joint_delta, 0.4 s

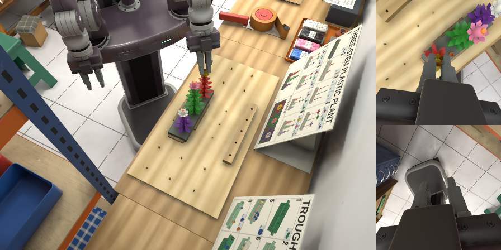R joints 14 -17 17 142 2 29 -5, 269 -237 133, 15 -2 -99, -18 -98 -1, 32. L joints -15 -2 12 126 -3 22 5, 403 100 173, 38 -8 -92, -22 -98 0, 13. Torso joints 653. Camera 937 -208 873, -46 21 -87, 43 90 -1

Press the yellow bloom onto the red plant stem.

R501500500500500501500500 L500505507503501487500488
